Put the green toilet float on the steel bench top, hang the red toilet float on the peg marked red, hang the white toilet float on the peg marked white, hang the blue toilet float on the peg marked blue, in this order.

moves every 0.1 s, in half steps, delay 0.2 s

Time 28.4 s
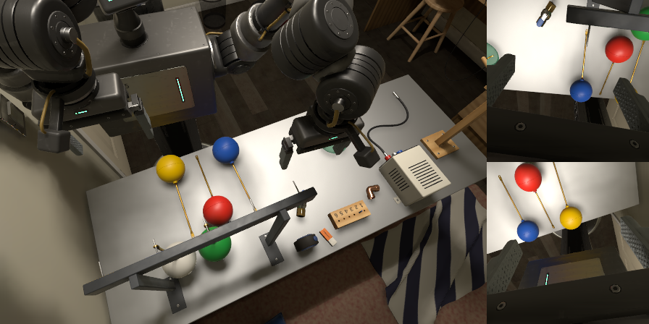C564 R445604310500600500405500470110e390550343 L537624314500600500405500470110e539560378

hold
R500498500 L500496500
R500490500e500490500 L500490500e500490500
R500480500e498480499 L500482500e502480501
R499470502e498470496 L499472502e503470499
R499464502e499462497 L499462502e502464501
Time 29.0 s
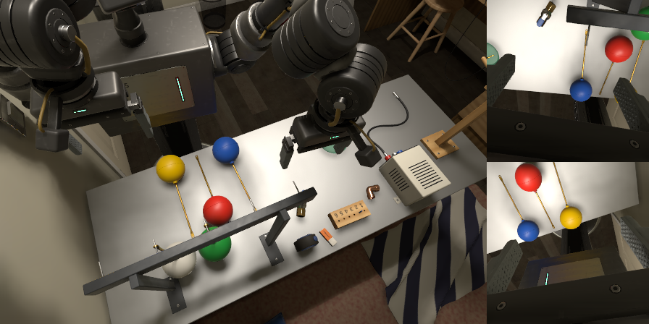C564 R445603310500600500405500470110e390549343 L537623314500600500405500470110e538559378

R500456500e502458504 L500454500e498456499
R500448500e509454515 L500446500e491452499
R500444500e513454517 L500446500e491452499
R500450500e505456508 L499452502e496456500
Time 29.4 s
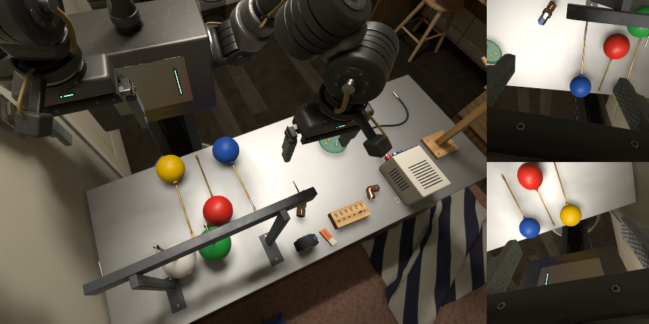C564 R445594310500600500405500470110e390542344 L537614314500600500405500470110e538552378

R500456500e500456500 L500456500e500456500
R498458499e499456497 L498458499e500456500
R498456499e500456500 L498456499e500456500
R500458500e498456496 L500458500e503458499
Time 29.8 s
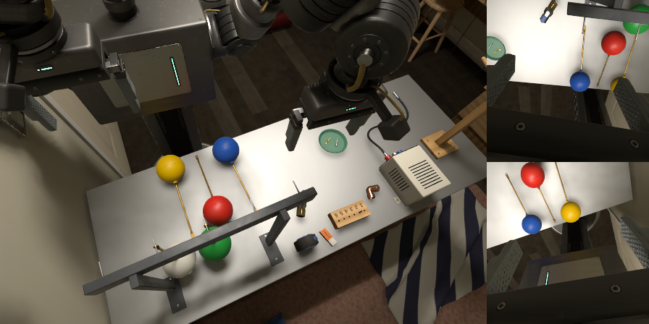C564 R446584310500600500405500470110e391532346 L537604314500600500405500470110e537542378

R499456502e498456499 L500456500e501458498
R499454502e501456503 L500456500e498456499
R500456500e500456500 L500456500e500456500
R500456500e501456498 L500456500e500456500
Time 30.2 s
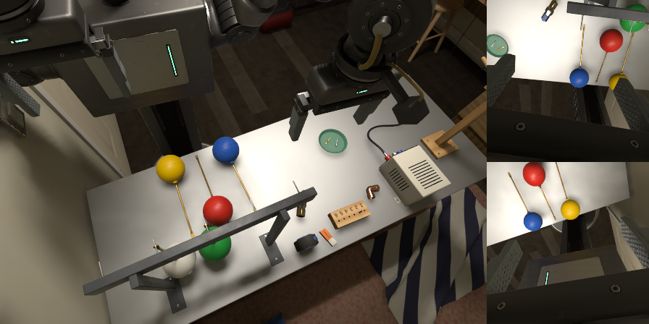C564 R445575310500600500405500470110e391523346 L537595314500600500405500470110e537533378

R500458500e498456496 L500458500e502456501
R500458500e498456499 L500456500e500456500
R500456500e500456500 L500454500e500456500
R500454500e502456501 L499456502e500456500
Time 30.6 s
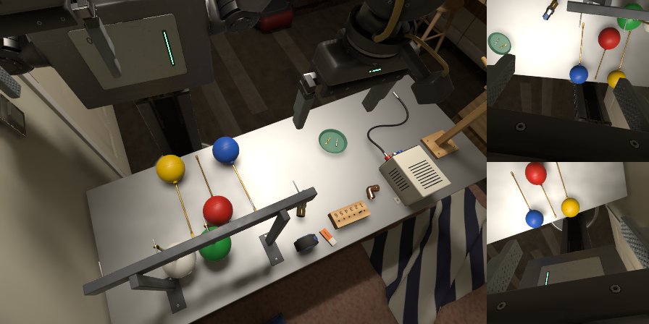C564 R445566310500600500405500470110e391514346 L537586314500600500405500470110e537524378

R500456500e500456500 L499456502e500456500
R500458500e498458499 L500458500e502458501
R500456500e498456499 L500456500e500458500
R498456499e499456497 L500458500e500456500
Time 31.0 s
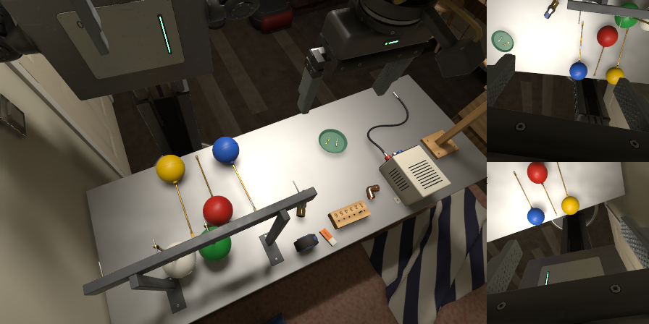C564 R446557310500600500405500470110e391505346 L537576314500600500405500470110e537515378

R497456501e499456497 L498456499e500456500
R499456502e498456499 L500456500e500456500
R500458500e498456499 L500458500e503458499
R500464500e494458491 L500462500e506460501
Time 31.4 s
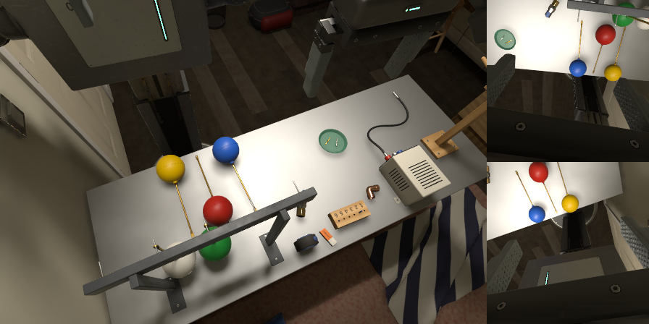C564 R445548310500600500405500470110e391496345 L537567314500600500405500470110e537505378

R500470500e488462481 L500470500e509464501
R500480500e492474486 L500482500e507476500
L498492499
hold
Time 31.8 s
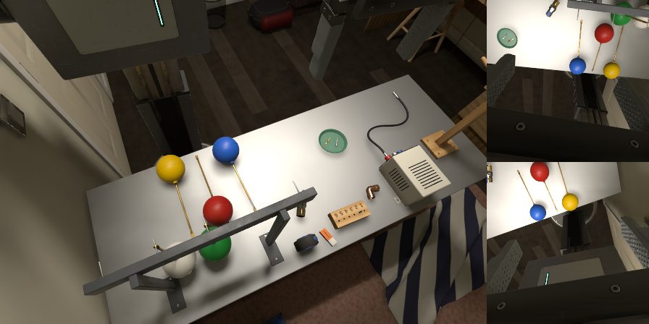C564 R445540310500600500405500470110e390487344 L537560314500600500405500470110e538497378

hold
hold
L495504497497502501460
L488512490496504502460
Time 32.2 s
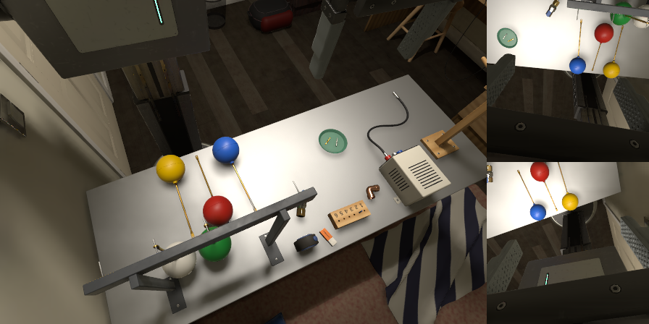C564 R445540310500600500405500470110e390486343 L537560314500600500405500470110e539496378

L481526478491506506460
L469540466487510509460
L457558456482512510500
L445570452476514511500
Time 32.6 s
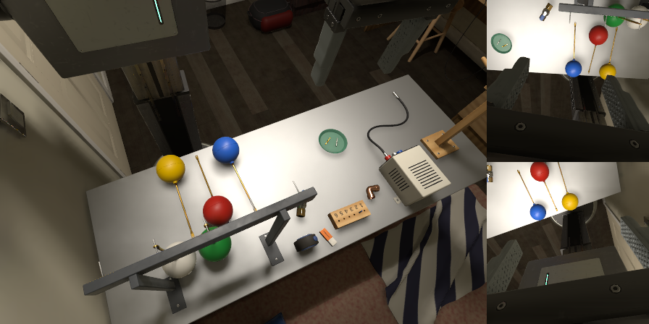C564 R445540310500600500405500470110e390486343 L533564310497600496404496473074e542498377

L436576451472516515500e575570478
L428578453469516516500
L428580457468516518500
L423582461468516518500
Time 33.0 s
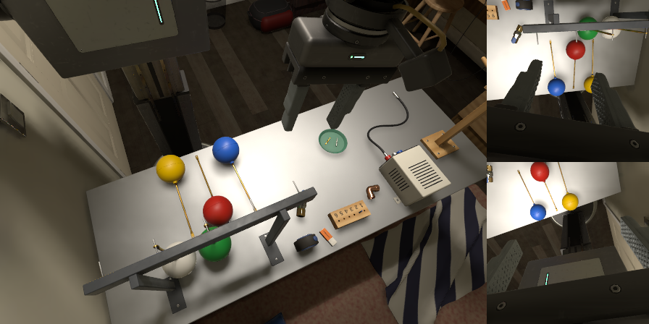C564 R445540310500600500405500470110e390486343 L522579301488597480402485485056e555509374

L424582467468514520500
L422582470468514520500e534570469
L422582477467514519500e527572465
L422582482467514519500e523580460
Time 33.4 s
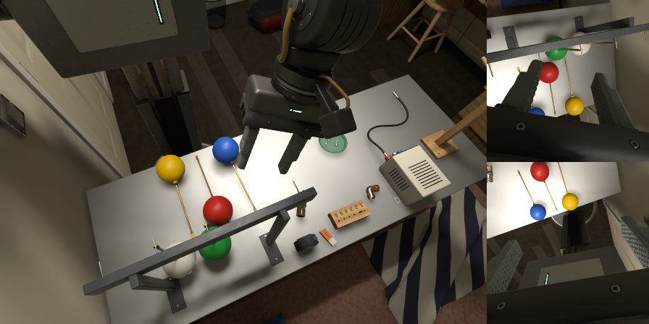C564 R445540310500600500405500470110e390486343 L507596293474588461404471500056e565523367

L419582487467512519500e521592454
L419580489467512519500e516604451
L419578494465510518500e512616451
L421580498465508518500e507636455
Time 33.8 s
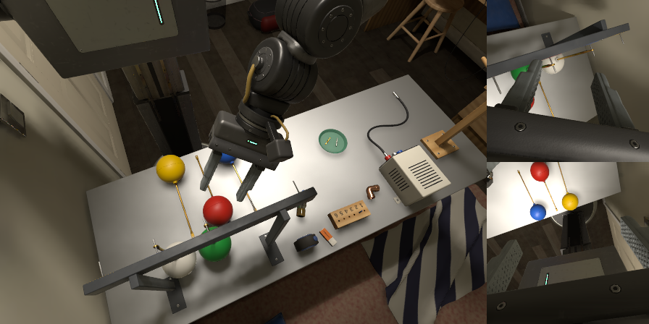C564 R445540310500600500405500470110e390486343 L490613289459573446409461517056e569539359

L421582502464504515500
L427578504465498511500
L436580507469492504500
L450578509472488499500
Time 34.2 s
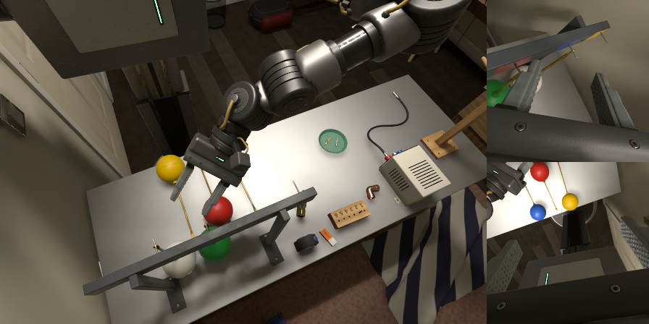C564 R445540310500600500405500470110e390486343 L474629288449553432415457531056e570566349

L464580508475484494500e458712533
L482580505480478490500
L492582505482474487500
L514584504486470482500
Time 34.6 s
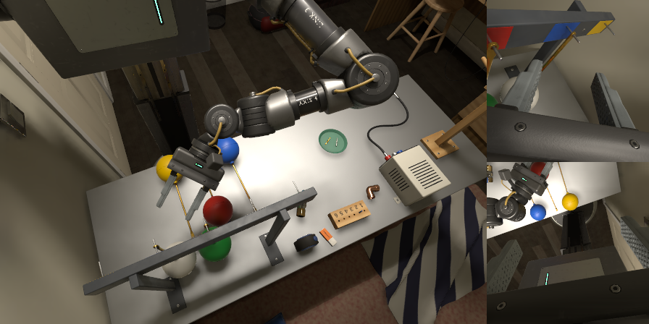C564 R445540310500600500405500470110e390486343 L464645289456540420412464530056e564606349

L533584507487464475500
L545580507488460474500
L553572510489456472500e382612587
L557560510492456471500e386592587
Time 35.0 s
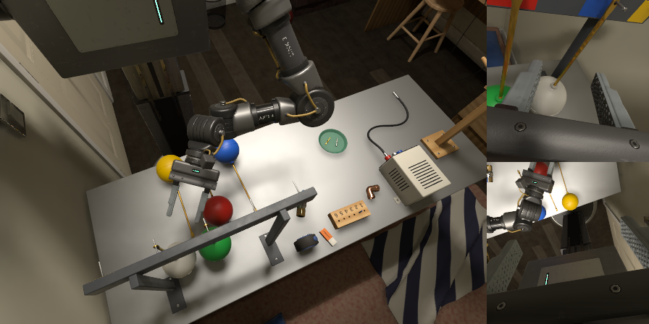C564 R445540310500600500405500470110e390486343 L468661290480537409403479513056e547643364

L549544512494460475500e398570576
L537530509496470481500e420546556
L522516507497480489500e444528536
L512510503499488494500e463516524
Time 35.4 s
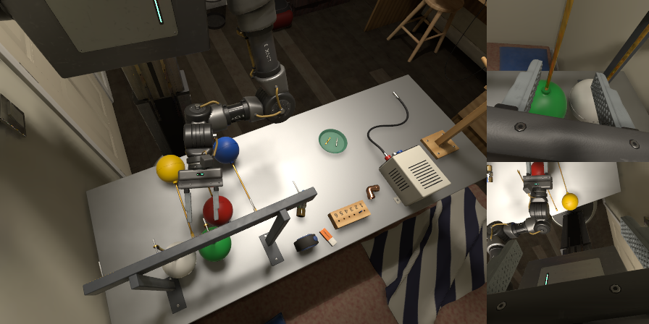C564 R445540310500600500405500470110e390486343 L478672292511533406401496486056e526661380

L506504501499494497500e478510517
Le487506513
hold
hold
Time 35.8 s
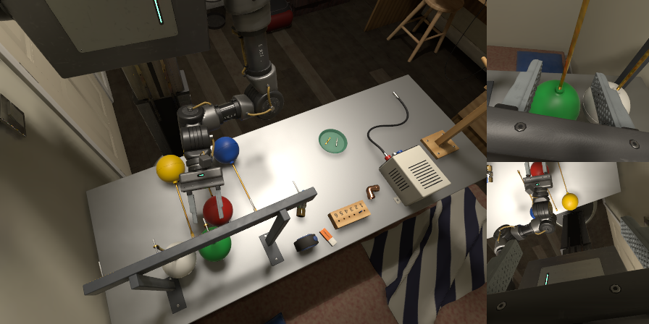C564 R445540310500600500405500470110e390486343 L481674292520532407402500479056e518665386

hold
hold
L501502491500500500485
L503506481500500500470e496500500
L507510467e493500500
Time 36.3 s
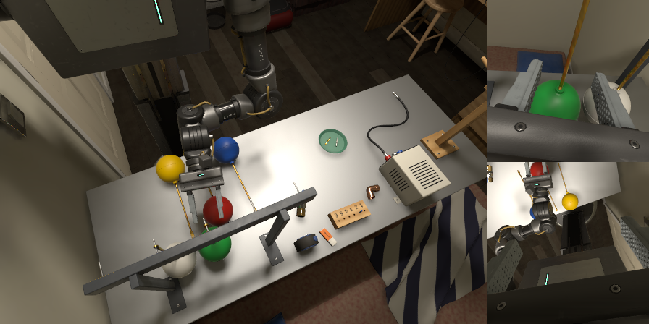C564 R445540310500600500405500470110e390486343 L481674292520532407402500479056e517666387

L509516456e492500497
L510516454498500499500
L508514460
L506510471500500500500
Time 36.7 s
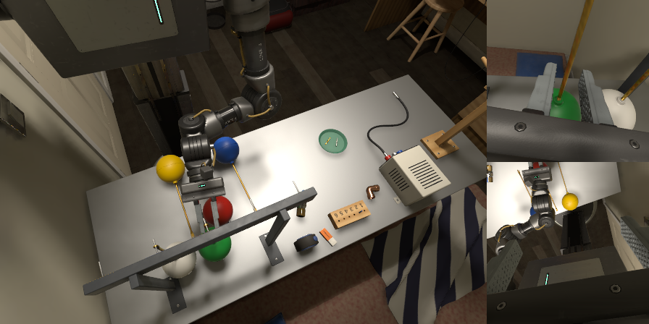C564 R445540310500600500405500470110e390486343 L482676285520532407402500479026e516666386

L503506483
hold
hold
hold
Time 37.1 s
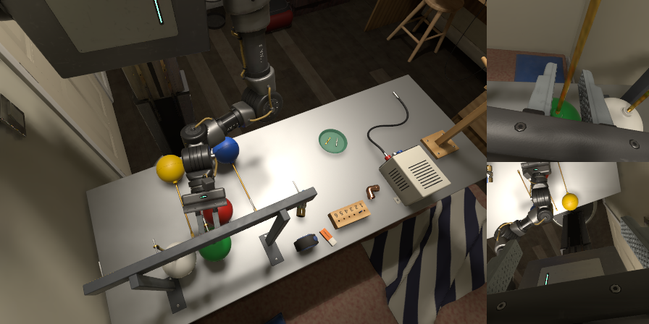C564 R445540310500600500405500470110e390486343 L483678279520531407402500478026e516665383

L500500500500500500474
hold
hold
hold
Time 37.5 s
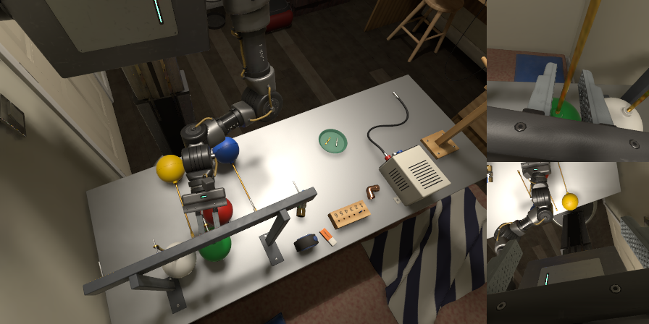C564 R445540310500600500405500470110e390486343 L483678280520531407402500478020e516665383

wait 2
L499498502
L500498504498500499500
L496496510497500498500
L493494515495500497500
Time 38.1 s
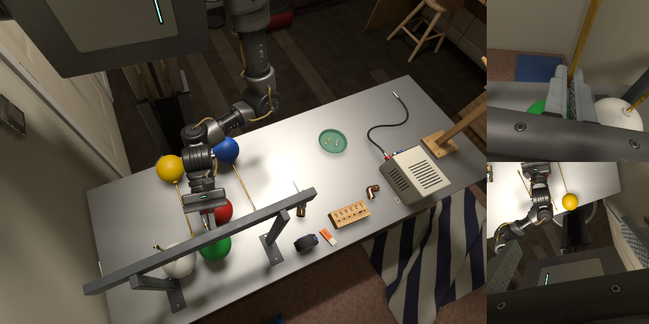C564 R445540310500600500405500470110e390486343 L483678280520531407402500479005e516665383

L490490520494500499500
L489486521494500499500
L490476520e481510523
L491466518e471512531
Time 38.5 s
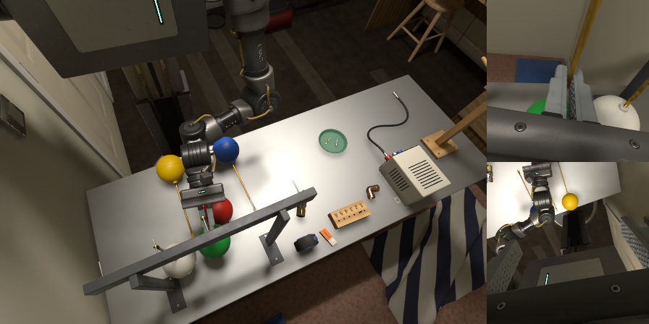C564 R445540310500600500405500470110e390486343 L482677283521528406402501479005e515665385

L492466516e469512530
L494476513e475508522
L497486505e484504514
L499492502
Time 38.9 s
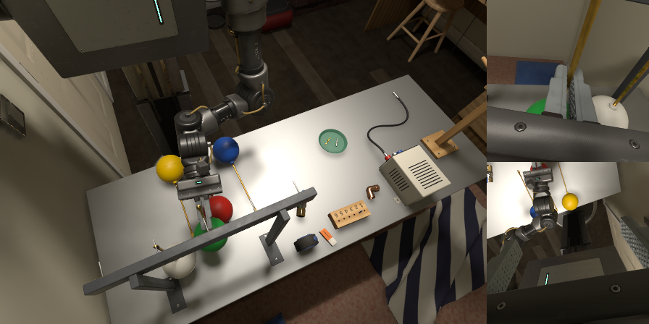C564 R445540310500600500405500470110e390486343 L480671287521527406402501479005e511667390

hold
hold
hold
L502496501500502496500
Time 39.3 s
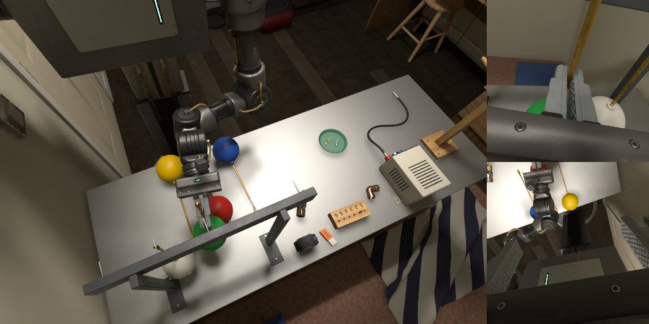C564 R445540310500600500405500470110e390486343 L480669287521527406402501479005e508668392

L502490501502506489500
L504484505506514480500
L508482510511520471500
L520486517517526461500
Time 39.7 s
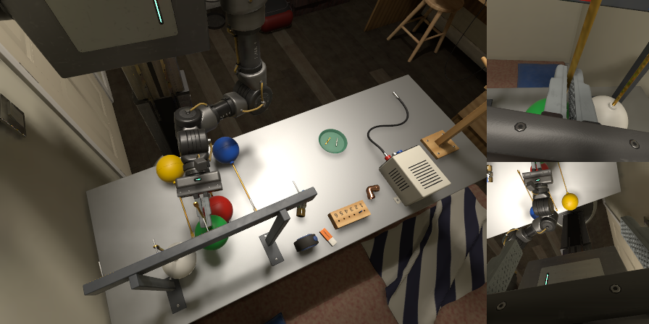C564 R445540310500600500405500470110e390486343 L480668287519527406402506482005e509668392

L531496526523532453500
L541512535529534450500
L548526544534532450500e585476511
L553536552535532451500
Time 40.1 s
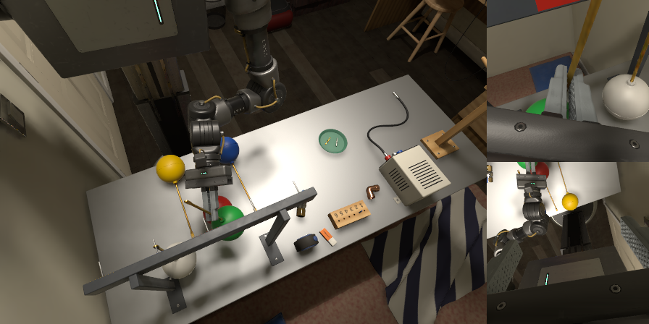C564 R445540310500600500405500470110e390486343 L485667292510536407407536504005e520666393

L558546558537532452500
L563554565541530453500
L567556570541528453500
L569560574543530454500e574458525
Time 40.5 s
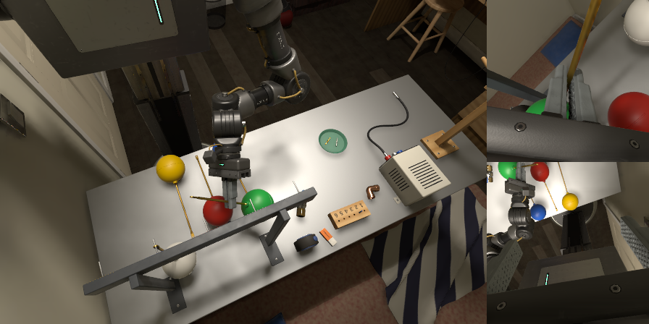C564 R445540310500600500405500470110e390486343 L496675303506556418429560536005e538660397

L572562578543530454500e578450523
L575560580544528457500e567452537
L576560583544528457500e541468559
L575560584545530458500e521482560
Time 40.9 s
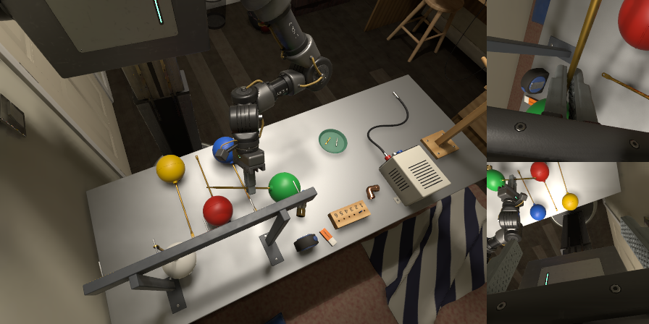C564 R445540310500600500405500470110e390486343 L511687319512576436462563568005e553652403

L571558587545532458500e521480546
L568558587547532459500e528472527
L565558588548532461500
L557558590548532464500
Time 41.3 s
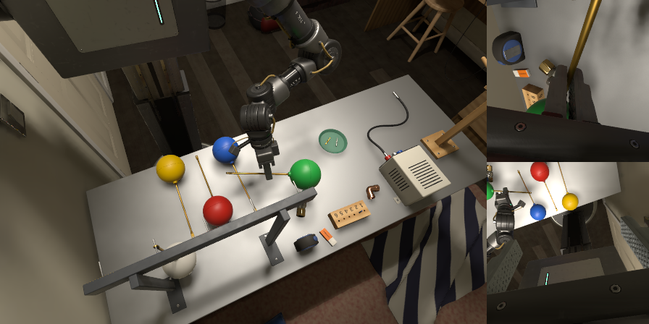C564 R445540310500600500405500470110e390486343 L526700336526587459496543590005e559646414

L549556592549530467500
L540556591548530469500
L523554583544526475500
L512550567535522482500
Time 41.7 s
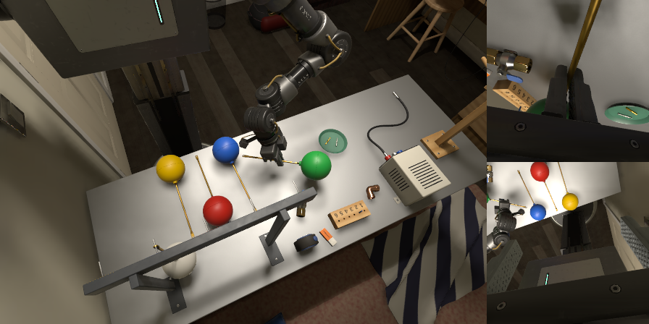C564 R446540310500600500405500470110e390486343 L538712355543589482525507597005e565640416

L504546550526516488500
L501538529516508493500
L500530512
L498522503
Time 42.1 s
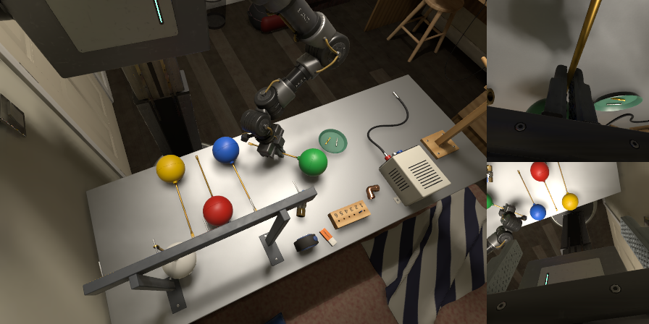C564 R445540310500600500405500470110e390486343 L540723368552586496538481590005e564641416

L499512502500502500500
L500504500
hold
hold
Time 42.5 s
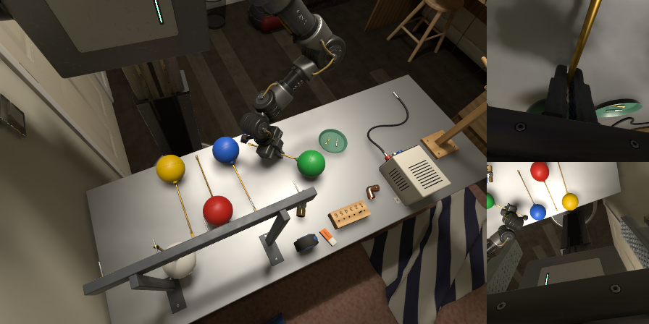C564 R445540310500600500405500470110e390486343 L540727369552585497539480590005e562644417

hold
L500500500500500500517
hold
hold
hold
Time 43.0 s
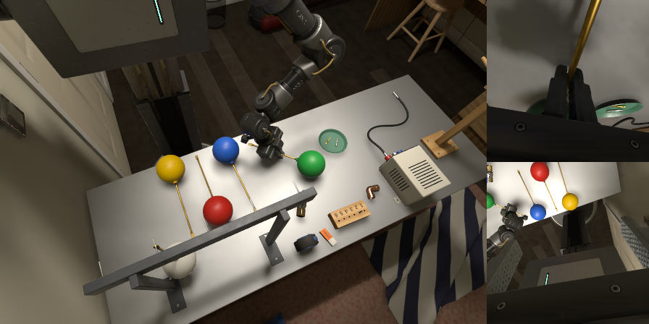C564 R445540310500600500405500470110e390486343 L540727369552586497539480590010e562644417

L497494501
L491486499
L478472498
L464460494501504503500
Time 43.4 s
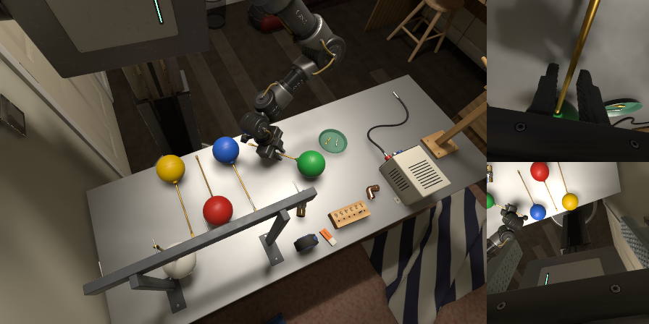C564 R445540310500600500405500470110e390486343 L540726369552586497539480590022e562643417

L445456482501510506526
L428462469502518508500
L410472455503524511500
L397480445503530514500
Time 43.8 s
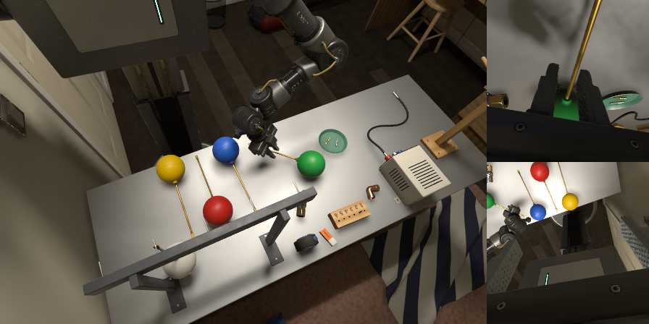C564 R446540310500600500405500470110e390486343 L531718366549587495544481588022e563643413

L391486441502534515500e451540458
L388488442499538516500
L389492447499538516500
L385496449499538516500
